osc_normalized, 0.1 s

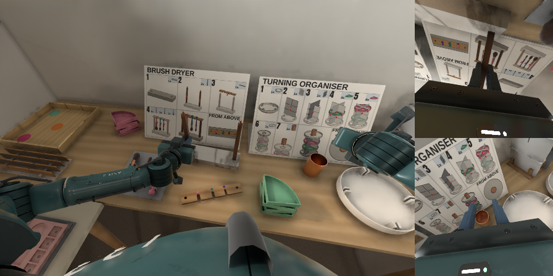R 513 -329 212, 75 -33 -57, -41 -91 -2, 37. L 542 163 102, 93 -8 -35, 8 100 0, 13. Base. Head 10 46. Camera 108 13 575, 69 12 -72, 17 -99 0

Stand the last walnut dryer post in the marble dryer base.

[0.000, 0.000, 0.000, 0.000, 0.000, 0.000, 0.33, 0.004, 0.000, -0.011, 0.000, 0.000, 0.000, 0.99, 0.000, 0.000, 0.000, 0.000, 0.000]
